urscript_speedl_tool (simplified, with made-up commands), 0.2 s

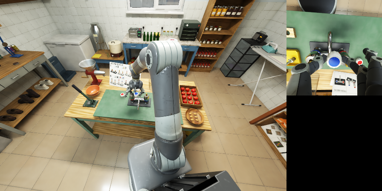R -65 670 598, -4 100 1, -99 -4 10, 41, tips 0 -34 176, 30 96 176, 0 31 178, -30 96 176. Base. Head -19 49. Camera 896, 0 75 66, 100 0 0

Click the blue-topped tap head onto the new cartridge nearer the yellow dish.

speedl(in_tool([-0.089, -0.202, -0.063, 0.00, 0.00, 0.00]), a=5)
rq_move(210)
set_thumb([0.000, 0.000, 0.000])
set_index([0.000, 0.000, 0.000])
set_middle([0.000, 0.000, 0.000])
set_ring([0.000, 0.000, 0.000])
set_base([0.000, 0.000, 0.00])
set_head([0.00, 0.00])
